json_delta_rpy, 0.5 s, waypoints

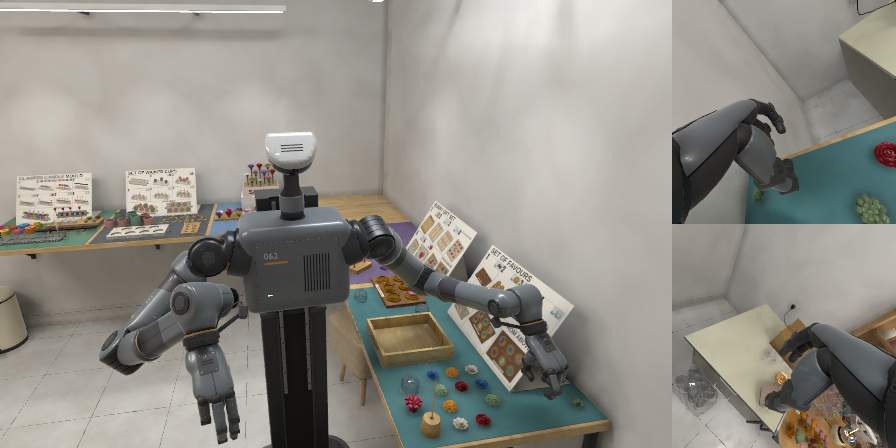R 469 -190 262, -1 -1 -100, 98 21 -1, 63, tips 17 7 124, 27 86 125, 6 86 125, -13 40 66. L 391 561 111, 0 1 -100, -98 -19 0, 25, tips 17 -18 108, 27 -75 109, 6 -44 75, -13 -40 66. Base. Camera 1108 -110 871, -92 20 -35, 21 98 -1

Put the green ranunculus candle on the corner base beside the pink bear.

{"right": {"position": {"x": -0.2, "y": 0.0, "z": 0.0}, "thumb": {"thumb_x": -0.1, "thumb_y": 0.2, "thumb_z": 0.0}, "index": {"index_x": 0.2, "index_y": 0.7, "index_z": 0.0}, "middle": {"middle_x": 0.0, "middle_y": -0.3, "middle_z": 0.3}, "ring": {"ring_x": -0.2, "ring_y": 0.0, "ring_z": 0.1}}, "left": {"position": {"x": 5.3, "y": 37.4, "z": -10.7}, "rotation": {"roll": -0.2, "pitch": 0.0, "yaw": 33.3}, "thumb": {"thumb_x": 0.1, "thumb_y": 0.2, "thumb_z": 0.0}, "index": {"index_x": -0.2, "index_y": -0.1, "index_z": -0.1}, "middle": {"middle_x": 0.0, "middle_y": -0.1, "middle_z": -0.7}, "ring": {"ring_x": -0.1, "ring_y": -0.5, "ring_z": 0.4}}}
